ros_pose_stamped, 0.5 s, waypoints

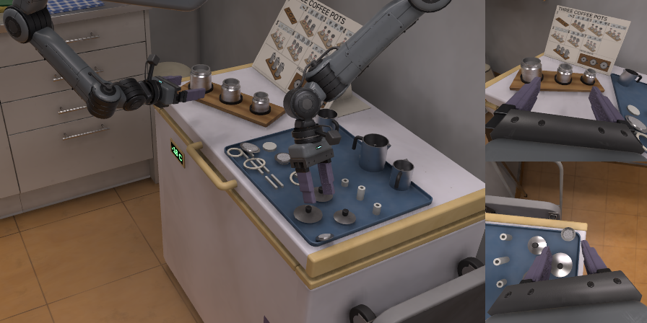R -109 -420 106, -33 -33 -88, -85 52 13, 57. L 264 20 119, 84 -50 -23, -51 -86 0, 94. Base. Camera -1231 -519 951, 80 20 -57, 26 -97 3
right_pose: {position: {x: -0.1092, y: -0.4203, z: 0.1058}, orientation: {x: 0.487, y: -0.840, z: 0.059, w: 0.233}}
right_gripper: {position: 0.0572}
left_pose: {position: {x: 0.2636, y: 0.0198, z: 0.1193}, orientation: {x: 0.756, y: -0.205, z: 0.600, w: 0.165}}
left_gripper: {position: 0.0940}
base: {forward: 0.0000, left: 0.0000, turn_left: 0.000}

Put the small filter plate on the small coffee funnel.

right_pose: {position: {x: -0.1363, y: -0.4434, z: 0.0552}, orientation: {x: 0.490, y: -0.837, z: 0.056, w: 0.236}}
left_pose: {position: {x: 0.2642, y: 0.0208, z: 0.1195}, orientation: {x: 0.756, y: -0.205, z: 0.599, w: 0.164}}
